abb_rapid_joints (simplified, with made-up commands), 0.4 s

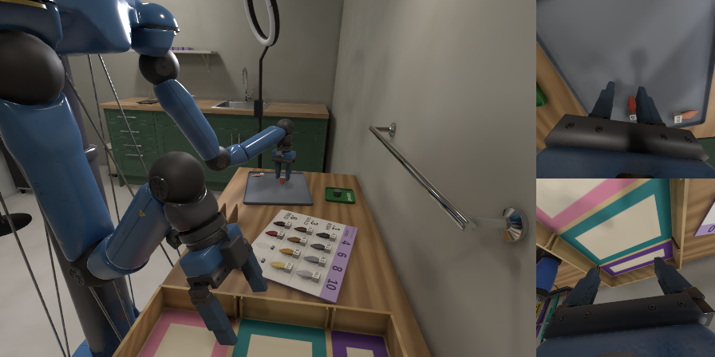R joints 15 5 137 0 -114 0, 462 -316 189, 44 -12 -89, 25 97 0, 94. L joints 40 22 91 0 -113 31, 445 521 63, 0 0 -100, -94 33 0, 38. Torso joints 638. Base. Camera 539 -617 540, -13 91 -39, 99 15 2
T_ROB_R: MoveAbsJ [14.6,4.6,136.7,-0.3,-114.3,0.0], v10, fine, tool0;
T_ROB_R: g_MoveTo 94.0;
T_ROB_L: MoveAbsJ [40.1,21.6,91.1,0.3,-112.6,31.0], v10, fine, tool0;
T_ROB_L: g_MoveTo 38.0;
Set_torso [638.4];
Set_base [0.0,0.0,0.0];

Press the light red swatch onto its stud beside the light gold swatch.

T_ROB_R: MoveAbsJ [14.6,4.6,136.6,-0.3,-114.3,-0.1], v10, fine, tool0;
T_ROB_L: MoveAbsJ [47.5,30.1,75.5,-0.2,-105.7,43.0], v300, fine, tool0;
Set_base [0.0,-0.1,0.0];
